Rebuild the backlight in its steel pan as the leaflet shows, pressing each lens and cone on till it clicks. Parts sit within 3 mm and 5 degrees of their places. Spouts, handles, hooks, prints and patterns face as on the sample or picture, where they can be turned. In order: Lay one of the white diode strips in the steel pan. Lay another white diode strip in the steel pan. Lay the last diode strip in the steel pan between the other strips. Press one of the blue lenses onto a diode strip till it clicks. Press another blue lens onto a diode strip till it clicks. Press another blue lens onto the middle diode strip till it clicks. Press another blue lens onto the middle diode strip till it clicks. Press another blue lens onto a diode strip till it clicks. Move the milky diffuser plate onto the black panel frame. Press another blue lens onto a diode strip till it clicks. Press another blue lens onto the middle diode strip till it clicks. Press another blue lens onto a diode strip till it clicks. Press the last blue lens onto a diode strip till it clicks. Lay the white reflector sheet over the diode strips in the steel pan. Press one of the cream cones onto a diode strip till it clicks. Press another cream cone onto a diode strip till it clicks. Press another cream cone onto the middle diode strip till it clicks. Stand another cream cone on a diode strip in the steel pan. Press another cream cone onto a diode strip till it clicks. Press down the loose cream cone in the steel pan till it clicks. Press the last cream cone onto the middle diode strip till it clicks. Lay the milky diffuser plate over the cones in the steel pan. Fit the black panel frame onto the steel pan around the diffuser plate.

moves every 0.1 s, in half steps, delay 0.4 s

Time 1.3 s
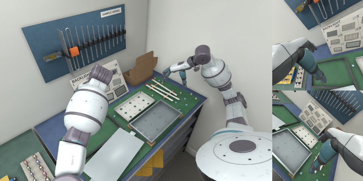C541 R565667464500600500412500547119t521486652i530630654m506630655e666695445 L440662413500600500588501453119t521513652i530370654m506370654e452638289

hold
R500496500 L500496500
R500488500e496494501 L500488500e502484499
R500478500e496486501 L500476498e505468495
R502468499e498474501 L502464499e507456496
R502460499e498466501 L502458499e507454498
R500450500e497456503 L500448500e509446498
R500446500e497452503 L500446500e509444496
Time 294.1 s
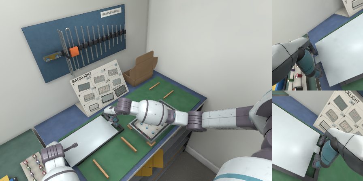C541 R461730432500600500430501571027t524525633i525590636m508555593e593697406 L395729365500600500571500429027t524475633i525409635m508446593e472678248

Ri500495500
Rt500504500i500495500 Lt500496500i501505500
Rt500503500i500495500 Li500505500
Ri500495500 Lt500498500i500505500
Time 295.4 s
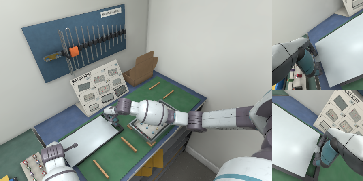C541 R461730431500600500430500571016t524532633i526581635m509554591e593697406 L395730365500600500571500429016t524469633i526418635m509446591e472678248

R500480500m500500497 L500482500i501504499
Rm500501497 L500494500m500499498
hold
hold
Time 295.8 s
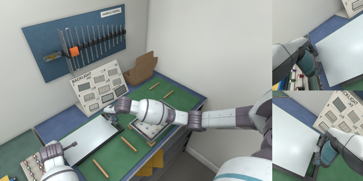C541 R461726431500600500430500571014t524533633i526581635m509554586e592696406 L395726365500600500571500429014t524467633i526419635m509447586e472677248

hold
hold
R502498500
hold
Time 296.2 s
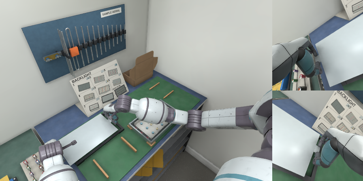C541 R461724431500600500430501571014t525534633i526581635m509555582e592696407 L395724365500600500571500429014t524466633i526419636m509446583e471677248

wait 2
R510488502 L510488502
R523476508 L523476506
R546476515e540502522 L548476514
R571486522e561508527 L571484522
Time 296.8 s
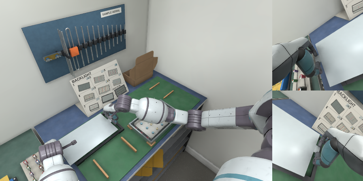C541 R461724432500600500430501571014t525534633i526581635m509555582e592696407 L395723365500600500571500429014t525466633i526419636m509446583e471677248

R589494530 L589492530
R601498535 L599494535e513518499
R604498536 L605500534e516520504
R605500534 L605500534e518524511
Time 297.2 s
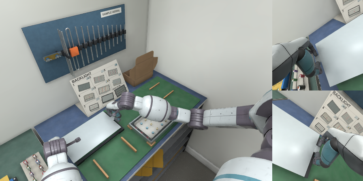C541 R468720434500600500430500571014t525534633i526581635m509555582e596696410 L402720367500600500571500429014t525466633i526419636m509446583e471677247

R602500535 L603498534
R605502534 L603500534
R605502534 L603500534
R602500535 L602496535
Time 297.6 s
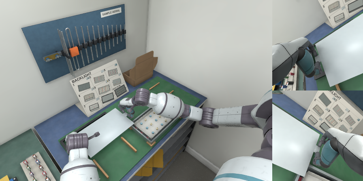C541 R489719442500600500430500571014t525534633i526581635m509555582e615699415 L424719374500600500571500429014t525466633i526419636m509446583e475681246

R602500535e605482518 L603500534
R602500535 L605502534
R604498536 L605500534
R602500535 L603498534e524526543
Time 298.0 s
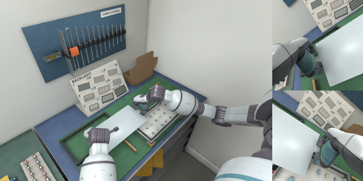C541 R512719449500600500430500571014t525534633i526581635m509555582e637700419 L446719382500600500571501430014t525466633i526419636m509446583e480687250

R602500535 L603498534e525526547
R602500535 L602498535e531528551
R602500535 L603500534e534530554
R599498535500498500500 L599498533e537526552
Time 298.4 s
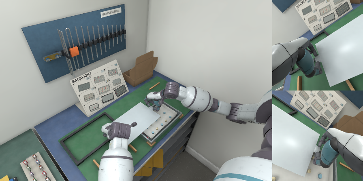C541 R534719457500600500429500571014t525534633i526581635m509555582e660695422 L469719390500600500571500430014t525466633i526419636m509446583e486695258

R589502530 L590500528e536524548
R574498524 L574498524e531518543
R551504517 L551504517e521514530
R528504511 L528504511e512508517
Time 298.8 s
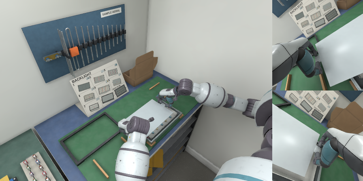C541 R557719465500600500429500571014t525534633i526581635m509555582e684687422 L491719398500600500571500429014t525466633i526419636m509446583e492701269

R511504505 L511504505
hold
hold
R500498498
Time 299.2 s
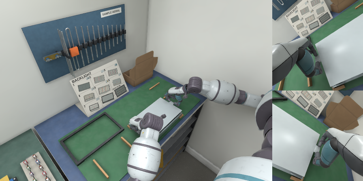C541 R571720470500600500429500570014t525534633i526581635m509555582e700677421 L505719402500600500571500430014t525466633i526419636m509446583e499705278

R500500498 L500500498
R499508498500502500500 L497508497
R495516495 L492516498
R497520497 L492520498
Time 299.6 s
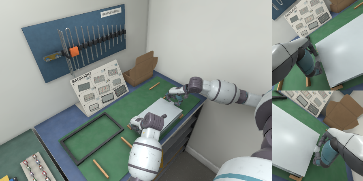C541 R572720470500600500429500570014t525534633i526581635m509555582e701676421 L506720403500600500571500429014t525466633i526419636m509446583e500706278

R498518500 L496520499
R500516500 L500516500
R502512500 L502512500t500498499i500505498m500499499
R502506500
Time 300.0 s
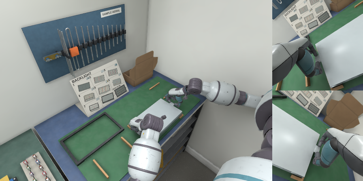C541 R571722469500600500429500571014t525534633i526581635m509555582e701677420 L505722402500600500571500429014t525466633i526419636m509446583e500706277

hold
hold
hold
R500504500t500501500i500498500 L500502500t500499500i500502499
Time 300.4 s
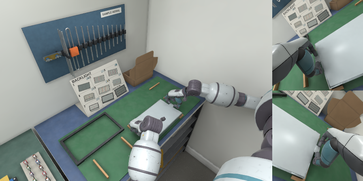C541 R571725470500600500429500571014t525534633i527581635m509555582e700678419 L505726403500600500571500429014t525467633i526419635m509445582e501707276

Rt500500501i500499500 Lt499500500i500501500
Rt500499500i500501500 Lt500501500i500499500
hold
Rt500498500i500502500 Lt500502500i500499500
Rt500498500 Lt500502500i500498500
Rt500494501i499506500m500500501 Lt500506501i499494500m500500501
Rt500492501i499509500m500499505 Lt500507500i499490499m500501505
Rt500495500i499507500m500500507 Lt500504500i499493500m500500507
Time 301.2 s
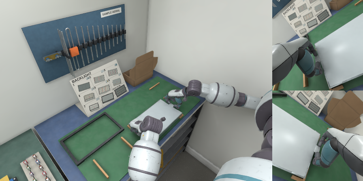C541 R571726469500600500429500571016t525533633i526582635m509555582e700679419 L505726402500600500571500429016t524467633i526418635m509445582e501707276

Rt499499500i499502500m500500507 Li500498500m500500507
R496490499t500506499i500495500m500500506 L498490500500502500500t500495500i501506500m500500506
R490474498500496500500t500506500i501492500 L494474499t500495500i501509500
R473466491500488500500i500495500 L477466494500510500500t500495500i500505500
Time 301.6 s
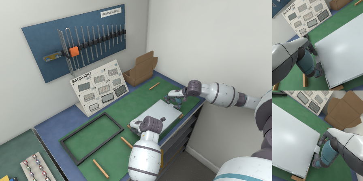C541 R571726470500600500429500571026t525526634i525590635m509554585e700679419 L505726402500600500571500429026t524474634i525410635m509446585e501707276

R445470482500478500500i501495500 L450472488500522500500i500505500
R422480475500468500500i500497500 L426482482500532500500e436454449
R412490472498464500500t499502500 L415492477500536498500t500498500i500502500e433446438
R410498474498464500500t500503500i500499500 L411500476500536498500t500497500
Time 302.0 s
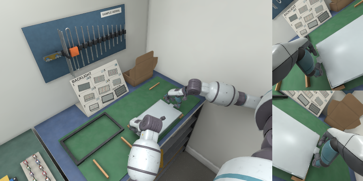C541 R570722469500600500428500569019t524530633i526585635m509554592e700678420 L504722402500600500569500428019t524470633i526416635m509446592e500706276

R412500472500464502500t500500499i500499500 L413500477500538498500t500498500
R414498473500462502500t500502499i500497499m500500498 L415500477500538498500t500500499i500502499m500500499
R414498473500462502500t500502500i500499500m499500500 L415498479502536499500t500500499i500500501m500500501
R410500474500464502500t500501500i500499500 L413500479502536499500i500501500
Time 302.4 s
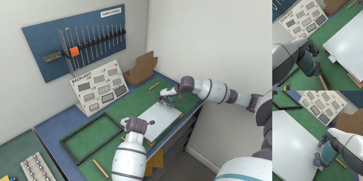C541 R553719463501600500413501550016t524532634i526581635m509554593e688680426 L489719398499600499550500414015t524467634i526419635m509446592e488697267

R410502472500464502500t500501500i500501500m500500501 L413502477502538499500t500497499i500502499m500500498
R412500472500464502500t500501500i500501500 L413500479502538499500t500499501i500499500m499500500
R412498472500464500500 L413500479500538498500m500500501
R412498474500464500500 L413500477500536500500
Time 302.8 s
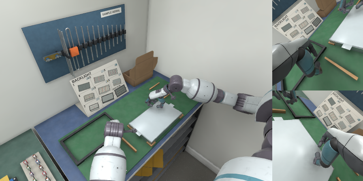C541 R534719457501600500403501524012t524534633i526580635m508554592e671683431 L471719393499600499524499403013t524466633i526420635m509446593e477686256

R412500474500464502500 L413500477500536500500
R412500472500464502500 L415500479500536500500
R412498472500464502500 L416500479500536500500
R412498472500464500500 L416500479500538500500
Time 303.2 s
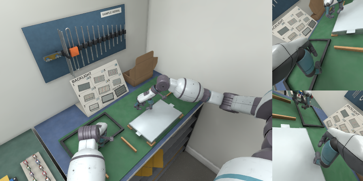C541 R514719451501600500400501496012t524535633i526581635m509554592e651685434 L452719388500600500495500400012t525465633i526419635m509446593e470676252

R412500472500464500500 L415500479500538500500
R412500472500464502500 L415500479500536500500
R412500474500464502500 L417502478500536502500
R416502473502466500500 L421504478498536501500
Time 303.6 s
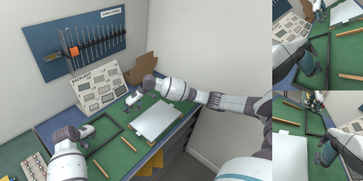C541 R495719445500600500405500468012t524535633i526581635m509554592e629683435 L433719383500600500468500405012t525465634i526419635m509446593e466670256

R421502477502468500500 L426506482498532501500
R437508480500474500500 L442512486498526501500
R458512488500482500500 L461516490498518501500
R479510493502490500500 L479514495497510503500
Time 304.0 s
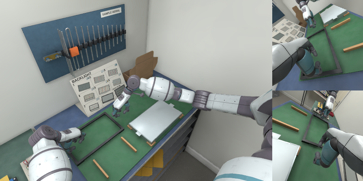C541 R475719438500600499418500443012t524535633i526581635m509554592e605679432 L415719378500600501443501418012t525465634i526419635m509446593e462665267

R492502498
R500498500
L500500498500500502500
hold
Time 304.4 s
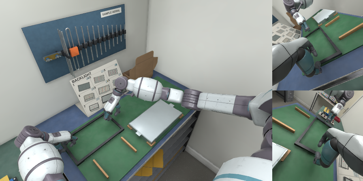C541 R463721434501600499429500430012t524535633i526581635m509554592e586672427 L404722375501600501430502429013t525465634i526419635m509446593e460659281

hold
hold
R500500500
R500500500
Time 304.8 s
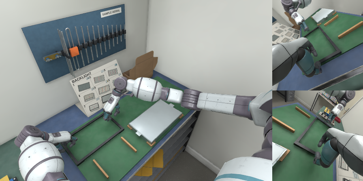C541 R463721434500600500429500429012t524535633i526581635m509554592e585672427 L403722374500600500429500429012t525465634i526419635m509446593e460659283

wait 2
R498500501e496508491
Re490522475
Re484532463
R500498500e481534458 L500498500
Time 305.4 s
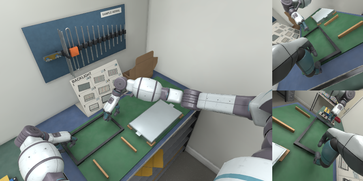C541 R463721434500600500429500429012t524535633i526581635m509554592e585672427 L403722374500600500429500429012t525465634i526419635m509446593e460659283

Re478530455
Re478526454
Re475524453
R500500500e473522452
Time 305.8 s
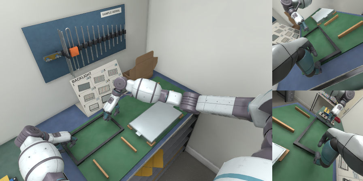C541 R462721435500600500429500429012t524535633i526581635m509554592e583676422 L403722375500600500429500429012t525465634i526419635m509446593e460659283

Re473518452
Re471514452
Re475508461
hold
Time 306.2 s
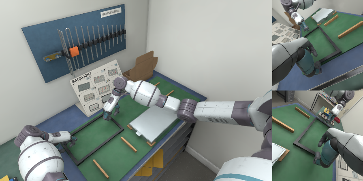C541 R462721435500600499429500429012t524535633i526581635m509554592e578682412 L403722375500600500429500429012t525465634i526419635m509446593e460659282

R500500502
hold
hold
hold
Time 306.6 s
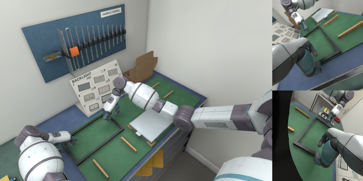C541 R462721434500600499429500429012t524535633i526581635m509554592e572685402 L403722374500600500429500429012t525465634i526419635m509446593e460659282

R501512496e509504506 L499512498
R501526494e518504513 L497526495
R503536497e515506508 L499534494
R500532500 L499528496
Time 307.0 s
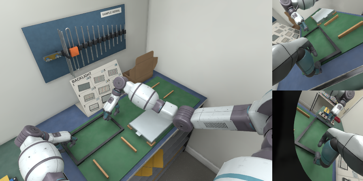C541 R463721435501600500429500429012t524535633i526581635m509554592e572685402 L403722375500600500429500429012t525465634i526419635m509446593e460659283

R500528498 L500524498
R500522498 L500520500
R500510500 L500512500
hold
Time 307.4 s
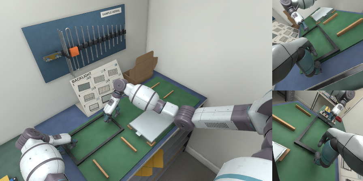C541 R463726434501600500429501429012t524535633i526581635m509554592e574686404 L403727374500600500429500429012t525465634i526419635m509446593e461660283

R500500500
Rt500501500i500499500 Lt499498500i500502500
Rt500505500i500496500 L500500500t500495500i501505500
hold
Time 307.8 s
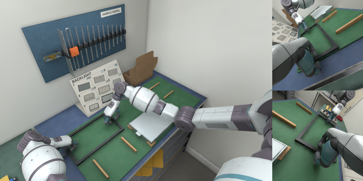C541 R463731434501600500429500429012t524535633i526581635m509554592e575687403 L403731373500600500429500429012t525465634i526419635m509446593e461661284

Ri501495500 Li500502500
Ri501495500 Li500499500
Rt500502500 Lt500498500
Rt500497500i500496500 Lt500497500i500499500
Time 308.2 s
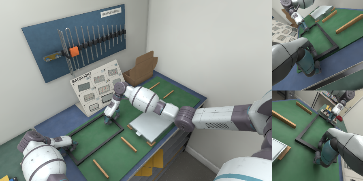C541 R463731434501600500429500429008t524538633i526578635m509554592e575687403 L403731373500600500429500429008t524462634i526422636m509446593e461661284

Ri500496501 Lt500496500
Ri500496501 Lt500496500
Rt500502500i500500499 Lt500497500
Rt500505499i500498498m500500499 Lt500497500
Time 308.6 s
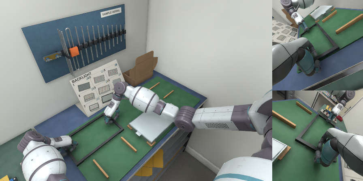C541 R463731434501600500429500429003t524540633i527573635m509554592e575687403 L403731373500600500429500429005t525459634i527422636m509446593e461661284

Rt501508497i501497497m500499496 Lt500501500
Ri501495497 Lt500500498i500503499m500500499
Rt500507498i501494498m500500496 Lt500498497i501505498m500500496
R500498500t500506498m500500496 L500498500t500495497i501506497
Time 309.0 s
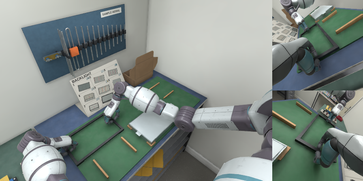C541 R463731434501600500429500429004t524538633i527570635m509554592e575687403 L403731373500600500429500429001t525455634i526421636m509446593e461661284

R500490500m500500496 L500488500m500500496
R500480500m500500496 L500478500m500500496
R500472500 L500472500m500500496
R500472500m500500496e505492514 L500474500m500500496
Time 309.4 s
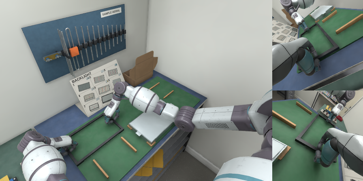C541 R463731434501600500429500429001t524541633i527570635m509554588e575687403 L403731373500600500429500429000t525455632i527424635m509445591e461661284

R500482500e505494514 L500484500m500500496
L500494500m500500496
Rm500501498
Lm500500497
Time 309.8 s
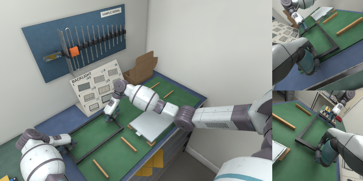C541 R463726434500600500429500429001t524541633i527570636m509554583e575686403 L403726373500600500429500429000t524454632i527424634m509445586e461661283

hold
Li501505499m500499498
Rt501508496i502492495m500501499 Lt501494498i501507498
R499500498t501509496 L501500502t501493497i501507497
